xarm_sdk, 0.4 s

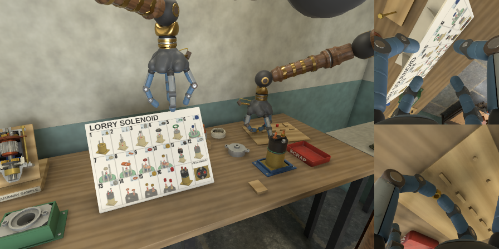R 656 -115 33, 0 0 -100, -7 -100 0, 11, tips 0 -15 163, 132 0 168, 0 16 163, -133 0 168. L 504 384 319, 0 0 -100, -17 -99 0, 83, tips 0 51 179, 52 0 179, 0 -51 178, -52 0 179. Base. Camera -191 553 569, 86 -28 -43, -32 -95 -3
right.set_servo_cartesian([656.0, -114.6, 33.2, 179.8, 0.0, -4.3])
right.set_gripper_position(46)
right.move_thumb(0.0, -14.7, 163.1)
right.move_index(132.3, 0.0, 168.5)
right.move_middle(0.2, 15.5, 163.3)
right.move_ring(-133.3, 0.0, 168.0)
left.set_servo_cartesian([504.5, 384.4, 318.9, -179.9, 0.0, -9.6])
left.set_gripper_position(361)
left.move_thumb(0.0, 51.4, 179.2)
left.move_index(51.7, 0.2, 178.8)
left.move_middle(0.2, -51.3, 178.4)
left.move_ring(-51.6, 0.3, 179.0)
base.move(0.0, 0.0, 0.0)

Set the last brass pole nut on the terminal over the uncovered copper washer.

right.set_servo_cartesian([655.9, -113.6, 43.5, 179.8, 0.2, -4.3])
right.set_gripper_position(0)
right.move_thumb(0.0, -10.9, 160.3)
right.move_index(128.0, 0.0, 170.9)
right.move_middle(0.3, 8.9, 159.2)
right.move_ring(-127.7, 0.0, 171.9)
left.set_servo_cartesian([504.4, 384.4, 318.9, -179.9, 0.0, -9.6])
left.set_gripper_position(362)
left.move_index(51.2, 0.2, 178.7)
left.move_middle(0.2, -51.1, 178.4)
left.move_ring(-51.7, 0.3, 178.9)
base.move(0.0, -0.1, 0.0)
